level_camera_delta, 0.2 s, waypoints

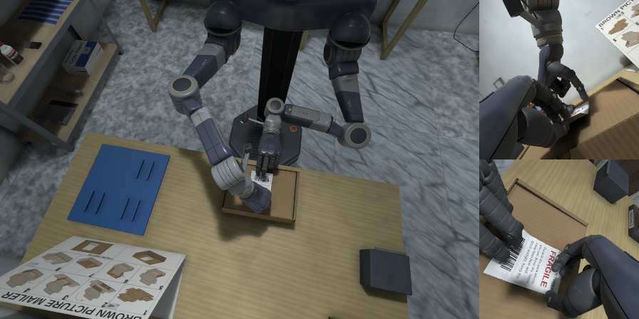R 31 773 182, -19 98 6, 92 20 -33, 28, tips 15 24 124, 23 67 125, 6 68 125, -10 41 66, -21 39 60. L 59 766 271, -12 67 -73, 11 74 66, 0, tips 15 -40 124, 24 -52 125, 6 -52 125, -10 -43 56, -22 -41 51. Base. Camera 1668, -2 92 39, 100 2 0

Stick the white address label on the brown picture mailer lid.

R498498508501500500502t500500500i501504501m500502501r500500500l500500500 L500501499500500500501t501491496i498505498m500504497r500501500l500500500 B500500500
